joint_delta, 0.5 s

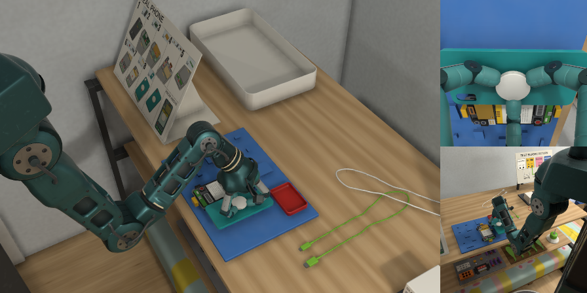R joints 26 12 114 -22 -92 -152, 419 -210 52, 0 0 -100, -47 88 0, 32, tips 0 -25 135, 21 12 135, -21 12 135. Torso joints 646. Base. Camera -262 -603 1041, 60 38 -70, 49 -87 -5

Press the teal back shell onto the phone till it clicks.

R345538451419453617485t500505497i491495495m509495495 B500500500
